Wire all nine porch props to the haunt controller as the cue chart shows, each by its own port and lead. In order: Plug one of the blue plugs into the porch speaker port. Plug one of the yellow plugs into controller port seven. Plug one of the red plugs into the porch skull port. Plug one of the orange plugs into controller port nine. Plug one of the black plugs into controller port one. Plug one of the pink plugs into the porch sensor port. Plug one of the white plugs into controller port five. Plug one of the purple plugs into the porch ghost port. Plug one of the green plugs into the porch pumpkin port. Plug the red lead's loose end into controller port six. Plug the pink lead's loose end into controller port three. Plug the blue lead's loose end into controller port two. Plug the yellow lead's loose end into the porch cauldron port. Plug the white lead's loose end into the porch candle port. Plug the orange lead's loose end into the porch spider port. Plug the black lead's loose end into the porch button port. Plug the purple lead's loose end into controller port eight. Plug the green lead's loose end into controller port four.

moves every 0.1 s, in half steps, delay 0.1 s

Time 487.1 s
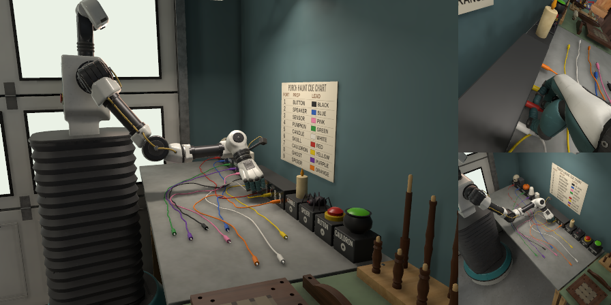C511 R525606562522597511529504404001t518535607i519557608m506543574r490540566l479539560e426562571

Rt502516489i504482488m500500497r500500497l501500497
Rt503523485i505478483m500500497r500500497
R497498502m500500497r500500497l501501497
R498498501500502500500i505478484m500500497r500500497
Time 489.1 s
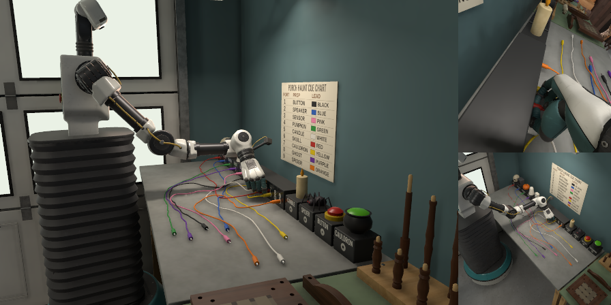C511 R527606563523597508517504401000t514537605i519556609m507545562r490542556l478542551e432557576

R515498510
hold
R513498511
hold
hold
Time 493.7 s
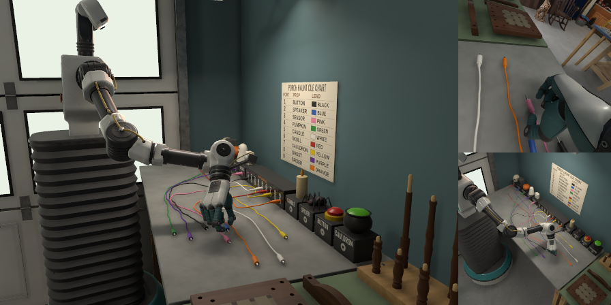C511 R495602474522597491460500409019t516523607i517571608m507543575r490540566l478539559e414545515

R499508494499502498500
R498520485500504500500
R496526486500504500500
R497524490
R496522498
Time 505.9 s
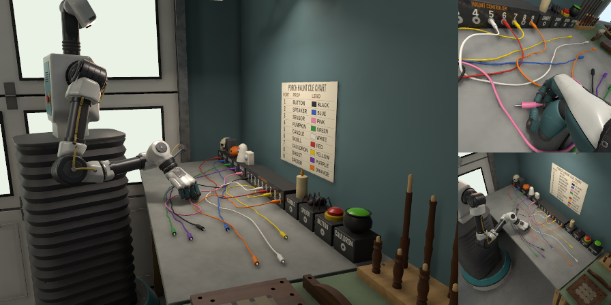C511 R460611562517597518575499434002t517534605i518559607m506543567r490541559l478540554e364571530

Rt500500501i500499500m500500501l500500501
Rt501497501i500502501m500500502r500500502
Rl500500501
R502500503498496501500t500496502i499503501m500500502r500500502l500500502
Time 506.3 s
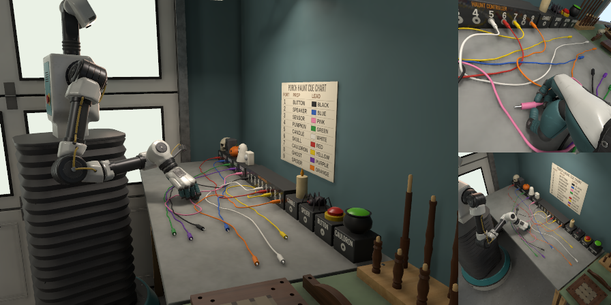C511 R460611562517597518575500434003t517534605i518560607m506544568r490541560l478540555e364571530

R502498503498490501500t499496502i499504501m500499503l501498503
R503498505500480500500t499495502i499504501m500500505r500500502
R500498504500472500500t500496501m500499503r500500502l501499503
R500500504500466500500t500496501m500500502l500500502
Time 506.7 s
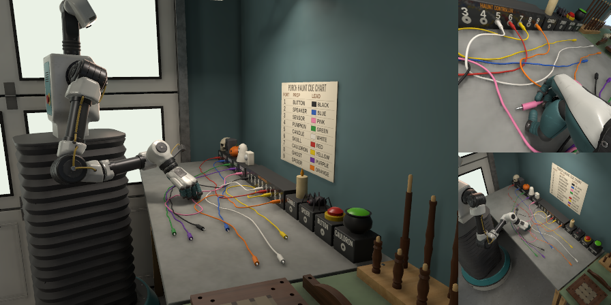C511 R461610563515597519581499441009t517530606i517565608m506543572r490541563l479539558e365570528

R500500504500464500500i500501500m500501501r499500502
R503500505500464500500m500501501
R503498505500464500500r500499501
R503498505500466500500r500499501
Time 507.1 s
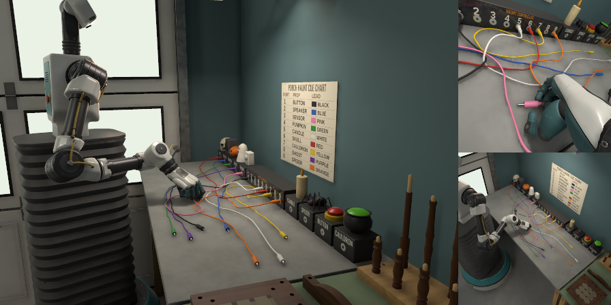C511 R461610564510597522592500461012t518528606i517566608m506544574r490541565l479539560e367565517

R502500503500470500500
R502502503500478500500
R499504503500488500500
Rt498500501
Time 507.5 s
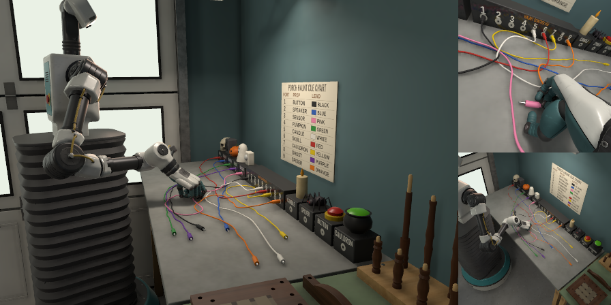C511 R461610564505597524598500479013t518527606i517566608m506544574r490540566l479539560e371559508

hold
Ri500499500
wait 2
Rt499504500i500495500
hold
Ri501495500
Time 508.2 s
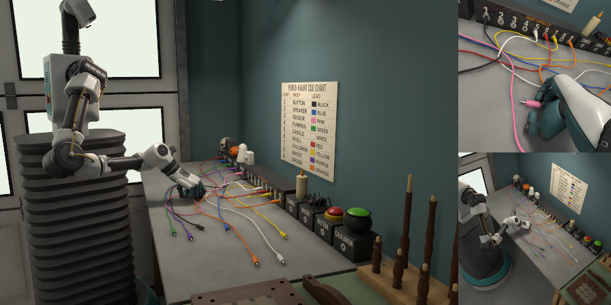C511 R461610564505597524598500480012t518528606i518566608m506544574r490540566l479539560e371558508

Rt500503500i501495500
Ri501495500
Rt500499501i500495501
Rt500497501i500498501
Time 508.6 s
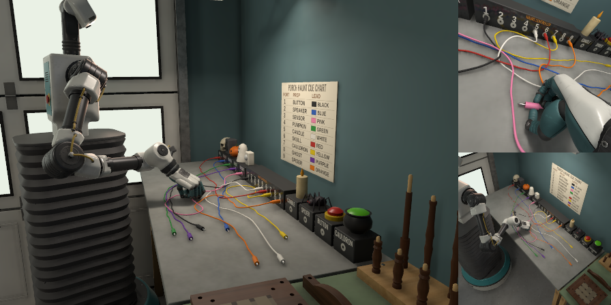C511 R461611564505597524598500480004t518532606i519559608m506544574r490540566l479539560e371558507

Rt500508497i501493496m500500499r500500499l500500499
Rt502519490i503485489m500500497r500500497l501500497
Rt503525485i505480484
R501494502i504481486m500500497r500500497l501501497
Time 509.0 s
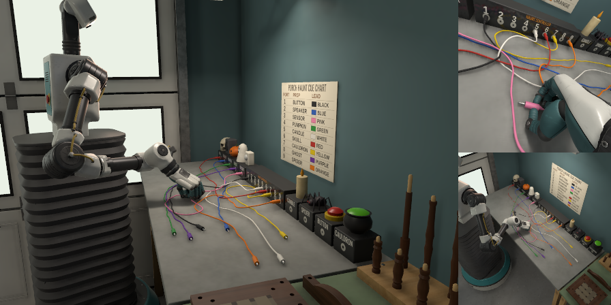C511 R461611564505597524598500480002t518533605i519556607m506544573r490540565l478539559e371558508

R504482502t502523486i504479486m500500497r500500497
R502468503t502521487i504480487m500500497l500500498
R499462503t501517490i503483490m500500497r500500497l500500498
R499464503t501513492i502487492m500500497l500501498
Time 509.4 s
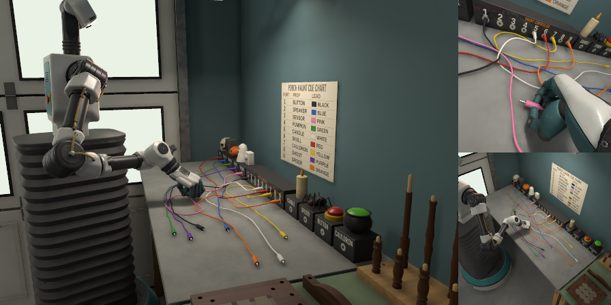C511 R461608564505597524598500480000t518536605i519555607m506544569r490540561l479540555e373556506

R503464505500502500500t501510494i502490494m500500497r500501497l500501498
R516470511501510502500m500500497r500501497l500501498
R534482517502522503500m500500497l500501498
R546492526502532503500
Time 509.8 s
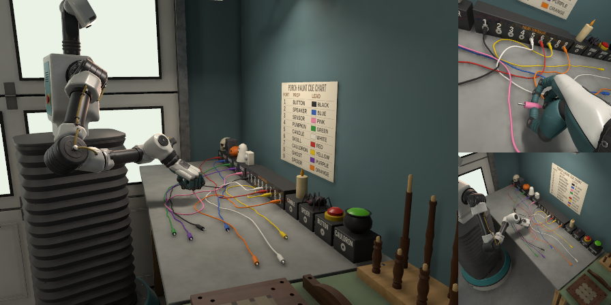C511 R462602565506597524597500477000t517535606i523555607m506544565r490541557l478541552e377554503

R553496531502538503500m500501499r500502499l500501499
R555496533503540505500
R555496533505540504500
R553496531505540504500
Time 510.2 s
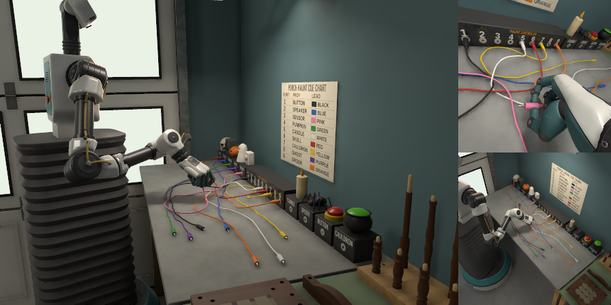C511 R472601570508597524589504455000t517535606i524555607m506545563r490542556l478542551e380569523

R553498531503540505500t504511494i497490494
R553496531503540505500
R552496532502540503500
R553496531504540502500
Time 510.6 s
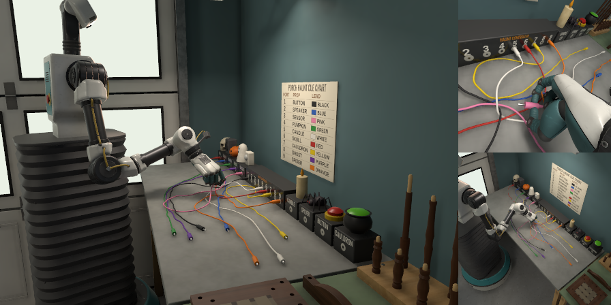C511 R483601576511596525574508433000t518535606i523555607m506545563r490543556l478542551e390575544

R553496531504542502500
R553494531505542504500
R553496531503540505500
R552498529503538505500
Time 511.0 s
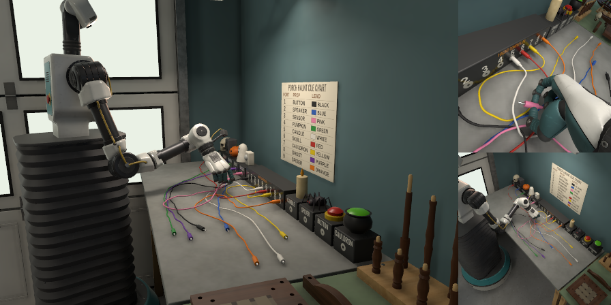C511 R492601581515596524555511418000t519535606i522555607m506545563r490543556l478542551e401574561

R549504527502536503500
R537514522504528502500
R519526512503516501500t500512494i499488494
R502524503
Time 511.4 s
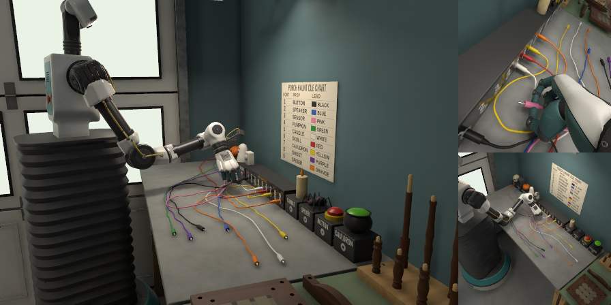C511 R503602587518596521531515406000t519535606i522555607m506545563r490543556l478542551e412568572

R497512499
hold
hold
hold
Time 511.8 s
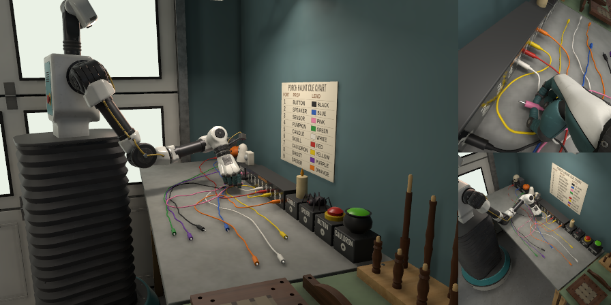C511 R504606587519596522528516405000t518535606i519556608m506545563r490543556l478542551e413568573

R517498506499508498500t501511495i502489494
R535498512499516498500t501509496i502490495
R540496516501518497500i501491495
R531496512502512499500t501508496i500492495
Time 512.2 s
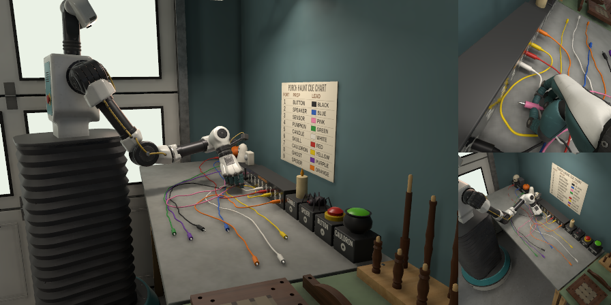C511 R507606588520596520524515404000t517535606i520555608m506545563r490543556l478542551e416566576

R521496508500506500500t501508497i502492496
R516496504t501507497i502493496
R514496503
R511496503
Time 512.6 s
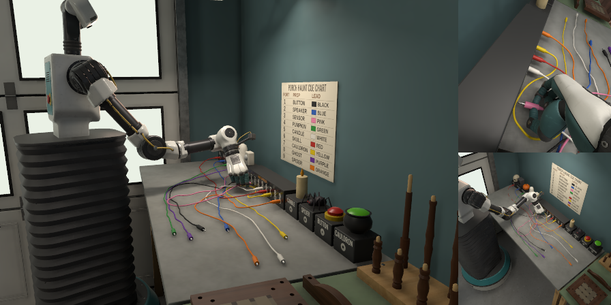C511 R513606590521596519518516403001t517534607i519555608m506545563r490543556l478542551e421562579

R509496504i500493496
R510494505t502508497i500492496
Rt503509496i501491495
Rt504510495i502490494
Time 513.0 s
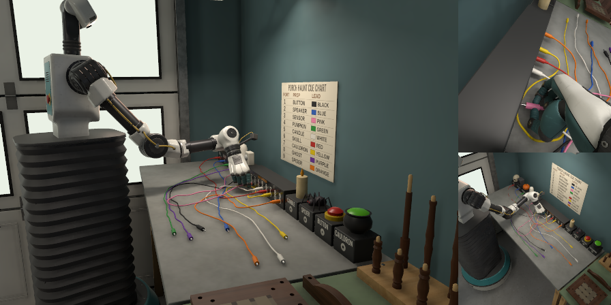C511 R515606590521596519518515403001t515534606i519556608m506545563r490543556l478542551e423560580

Rt503512494i502489494
Ri503489493
Rt504513493i502488493
R496496500
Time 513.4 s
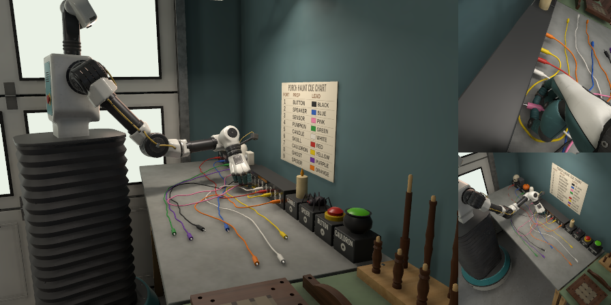C511 R515606591521596519518515403000t516535606i519555608m506545563r490543556l478542551e423560581

R482494497
R470488492
R459480490t503511494i500490494
R456472485499500498500t502508496i499493496
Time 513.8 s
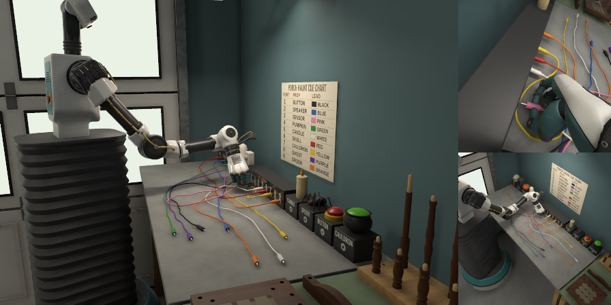C511 R513606590522596519518516403000t517534606i521555608m506545563r490543556l478542551e421562579

R453470477497498499500t502507497i499495497
R457476463493496500500
R460486449487492498500
R461496439485490498500i500494497
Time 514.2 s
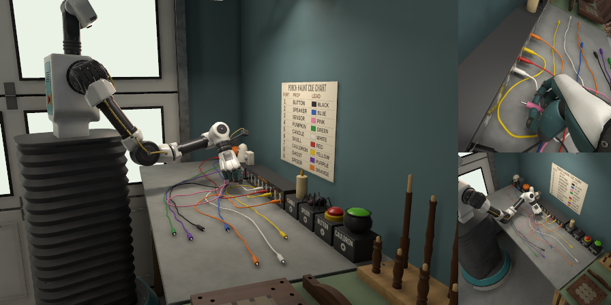C511 R505601585522596518520514403001t518534607i520555608m506545563r490543556l478542551e415567574

R462500437485488498500
R469502444485490498500
R479510457487492498500
R493520476492496498500
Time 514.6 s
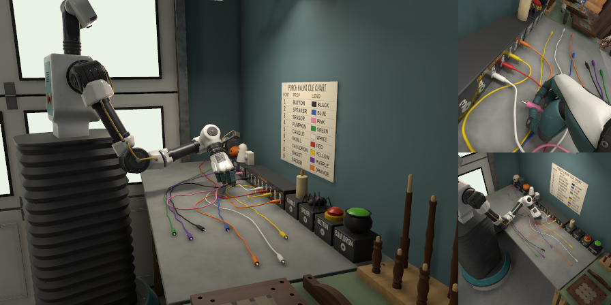C511 R498601573523597510527503404001t518535606i519555609m506545563r490543556l478542551e407572564

R504528491
R513530502
R515528505
R513522506
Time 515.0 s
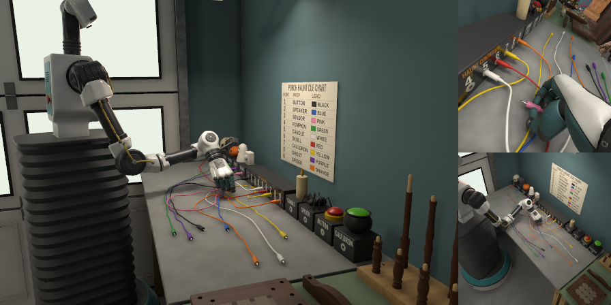C511 R498607570523597507529500404001t518535606i519555609m506545563r490543556l478542551e406572562

R510516505
R508506505
hold
R500502500t501508497i502492496
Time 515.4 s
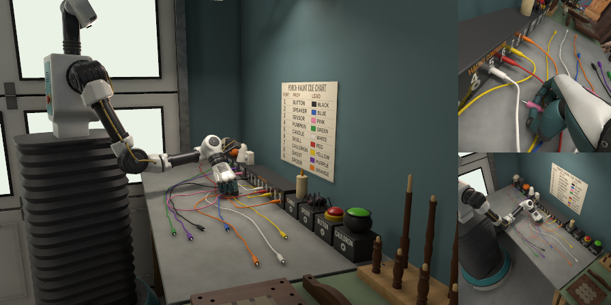C511 R501610571523597507529500404001t518535606i519556608m506545563r490543556l478542551e407572563

Rt501509496i502491495
Rt501510495i502490494
Rt501512495i502489494
Rt501509496i501491495
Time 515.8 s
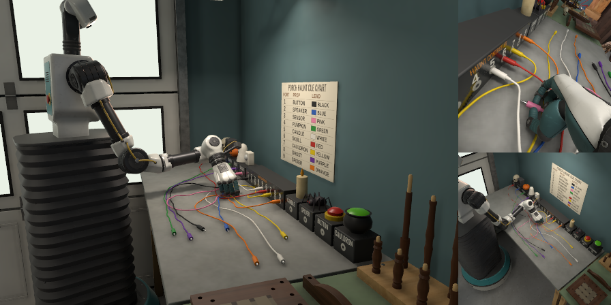C511 R501610571524597507529500404000t519535606i520555608m506545563r490543556l478542551e407571563

Rt500503499i500497499
Rt500499500i500501500
Rt500496501i499503500
Rt500495501i499505500
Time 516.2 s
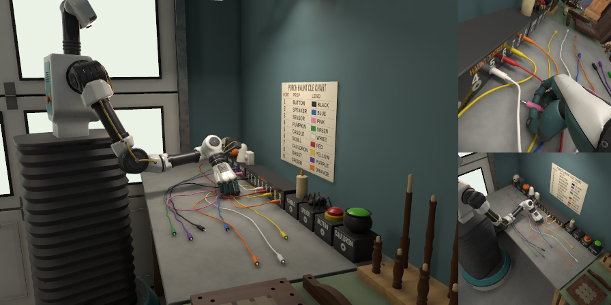C511 R501610571524597507529500404001t518534606i520556608m506545563r490543556l478542551e407572563

Rt499493500i498509500m500499505r500500503l501498504
Rt499493501i498509500m500499506r500499504l500499503
Ri498507500m500500506r500498507l501498505
Rt499500501i499502500m500500507r500498508l501499506
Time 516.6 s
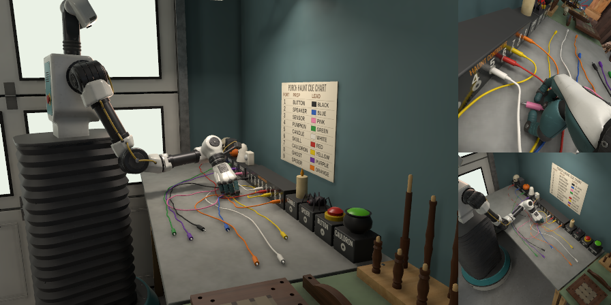C511 R501611571524597507529500404011t518528606i518564607m506544567r490542559l478541553e407571563

Rt499503500i500495499m500500505r500499505l501499504
R494502501t500508498i502490497m500500499r500500499l500501500
Rt500511496i502488495m500500497l500500497
R495502499t501510497m500500497r500500497l501500497
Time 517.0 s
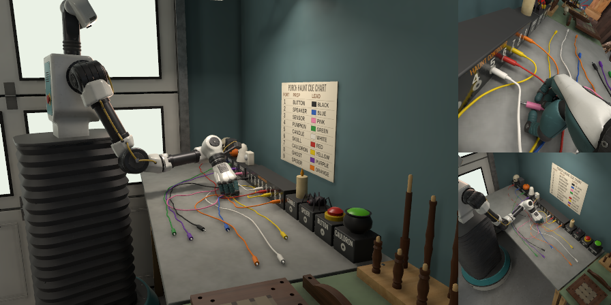C511 R501611571524597507529500404007t518530605i518561606m506544572r490540565l479540558e407572564

Rt499496502i498507503m500500502r500500502l500499503
Rt499493503i498509504m500500502r500500502
Rt499492504i499508504m500500502r500500502l500500503
Rt499495503i499504503m500500503r500500502
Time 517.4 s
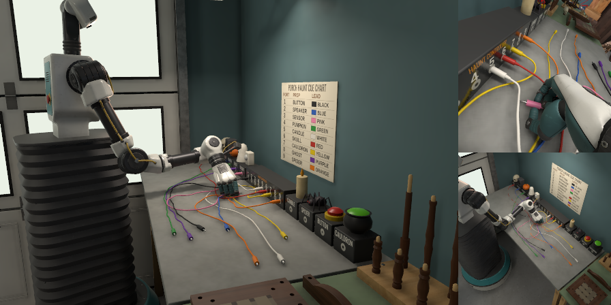C511 R501611571524597507529500404005t518533605i518562606m506544572r490540564l479539559e407572563

Rt499502501i500497501
Ri501495500
Rt500503500i501495500
Rt500503500i500495500
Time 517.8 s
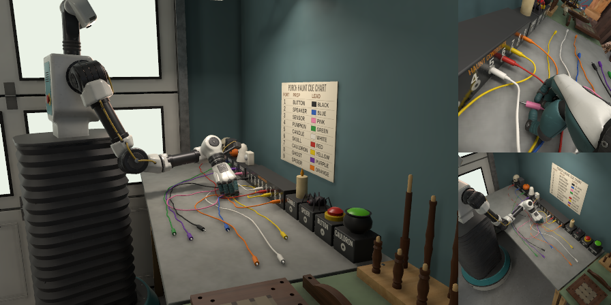C511 R501610571524597507529500404006t518532606i518562608m506543574r490540566l479539560e407572563

Ri500495500
Rt500503500i500495500
Rt500501499i500498499r500500499
Rt500505497i501495496m500500497r500500497l500500498
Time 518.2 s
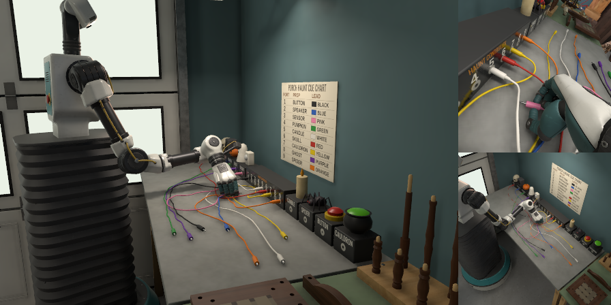C511 R501610571524597507529500404002t518533606i518558608m506544574r490540566l479539560e407572563

Rt501510495i502491494
Rm500500497r500500497l501500497
R498494501t501510496i502490495m500500497r500500497
R498482501i502490496m500500497l501501497
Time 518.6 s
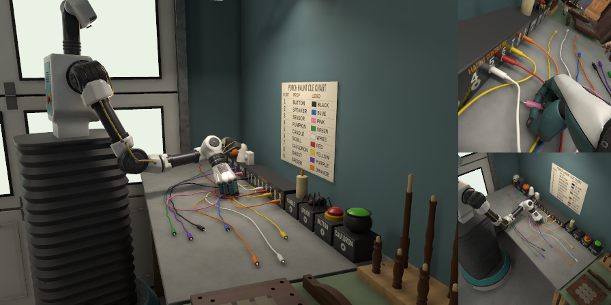C511 R501611571524597507529500404000t518535605i519556606m507544572r490540564l479539558e407572563

R498470501m500500497r500500497
R498462501t501506498i501493497m500500497l500500498
R497462502t500503499i499496498m500500497r499500497l500500498
R498462504m500500497l500500498
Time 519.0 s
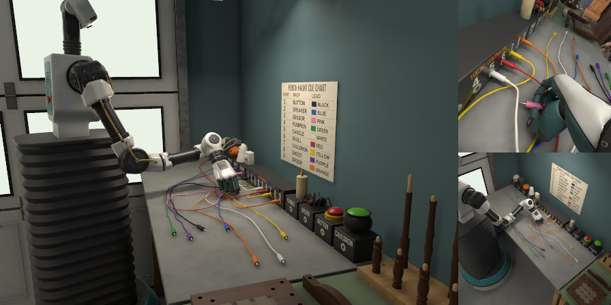C511 R501607571523597507529500404000t518535605i520556608m507544567r491540560l479540554e408571563

R501470513503500501500t501504498m500500497r500501498l500501498
R505476527508500502500m500501498
R506486545512500504500
R509490558515498505500i501495497m500501499r499501499l500501499
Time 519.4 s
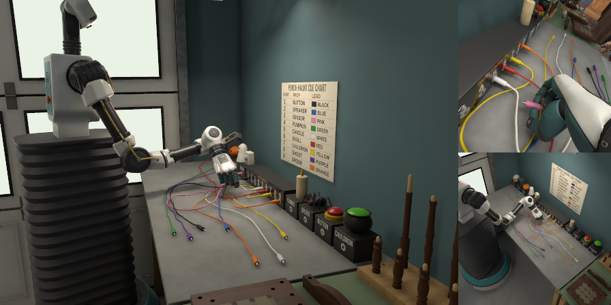C511 R501601573523597509529502404001t518535606i518557608m507544564r490541557l479541552e409571565

R511498561516498504500
R509506558516500504500
R506516541511500503500r500502499
R501526521505500501500
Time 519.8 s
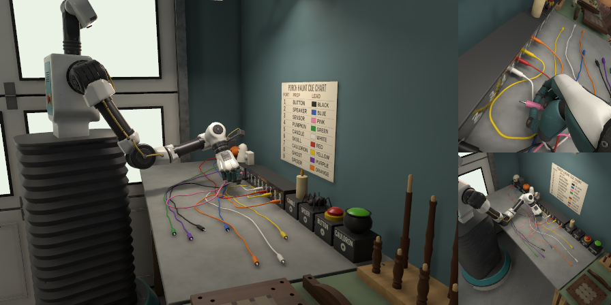C511 R503601583520596518529511405001t518535606i518557608m507545563r490541556l478542551e413568572

R499522505
R497512499
hold
hold
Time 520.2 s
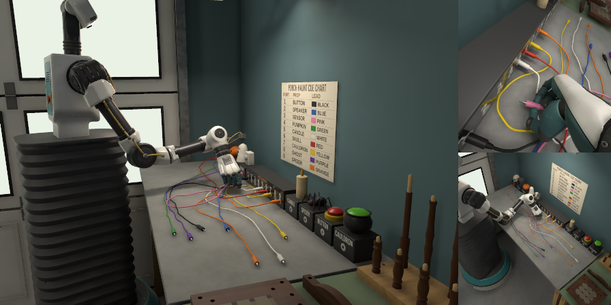C511 R504606587519596521529515405001t518535606i518557608m507545563r490543556l478542551e413568573

hold
R513496506501510497500
R528498511503518493500
R536498513503520493500
R532498511501516495500
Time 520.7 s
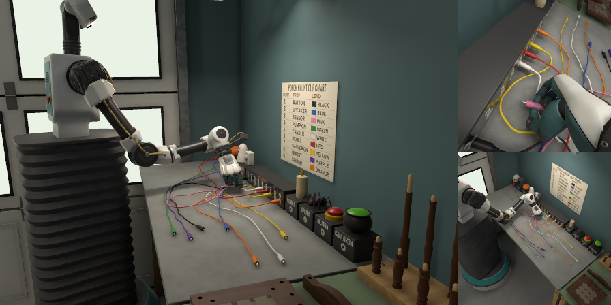C511 R507606588521595521524516404001t518535606i518557608m507545563r490543556l478542551e415567575

R526496508501510497500
R519496508501504497500
R509496504
hold
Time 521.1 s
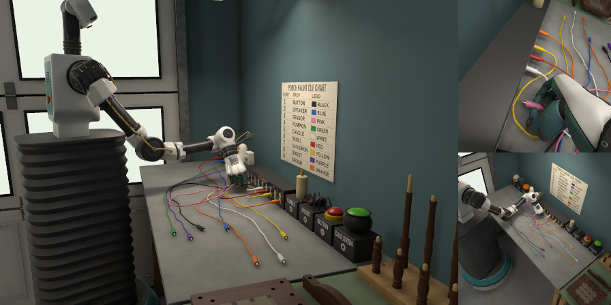C511 R512606590525595520517516403001t518535606i518557608m507545563r490543556l478542551e420563579

hold
hold
hold
R501498502
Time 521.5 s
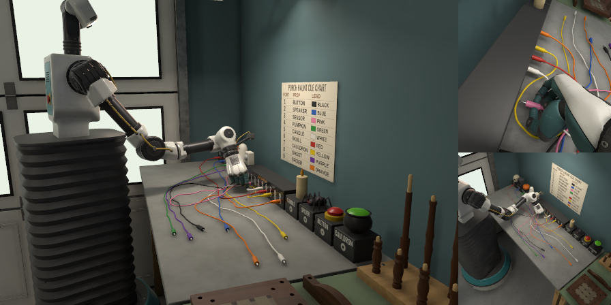C511 R513606590526595520517516403001t518535606i518557608m507545563r490543556l478542551e420563579

R505498504
R508496505
R508496505
R507496503
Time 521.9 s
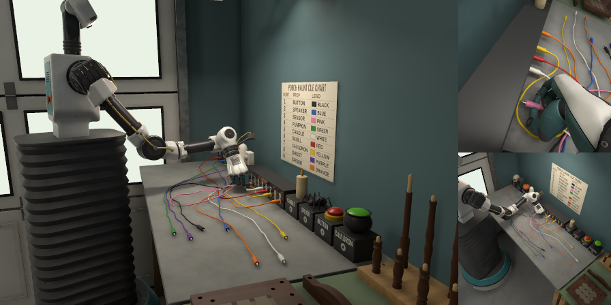C511 R514607590525595520517516403001t518535606i518557608m507545563r490543556l478542551e421562580

R507496503
hold
Rt500506498i501493497
Rt501507497i502492496
